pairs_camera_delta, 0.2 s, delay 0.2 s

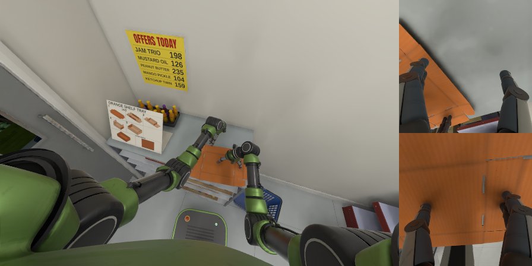R 201 206 893, 1 58 82, 98 15 -12, 126, tips 0 -75 146, 12 74 147, -12 73 147. L 138 28 971, 3 55 83, 71 -60 37, 126, tips 0 75 145, 12 -74 147, -12 -80 144. Base. Camera 862, 0 -58 -81

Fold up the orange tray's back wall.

R: position x=+1 y=+6 z=+7 rotation rx=-0.5 ry=+1.3 rz=+0.0 grip=-10 thumb thumb_x=+0 thumb_y=+8 thumb_z=+3 index index_x=+0 index_y=-3 index_z=+1 middle middle_x=+0 middle_y=-3 middle_z=+1 | L: position x=+4 y=-17 z=+18 rotation rx=-0.3 ry=-0.3 rz=-0.4 middle middle_x=+0 middle_y=+5 middle_z=+2 | base forward=+0 left=+0 turn_left=+0.0
